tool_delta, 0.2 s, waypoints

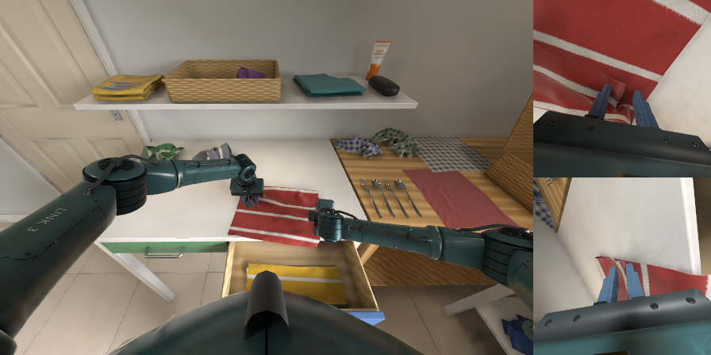R 187 555 413, 12 68 72, -11 73 -67, 15. L -63 563 474, 3 98 21, -100 2 5, 38. Base. Head 0 43. Camera 1404, 0 68 73, 100 0 0

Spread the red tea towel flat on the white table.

R500506495500500500500 L499507500500500500512 B500500500 E501499
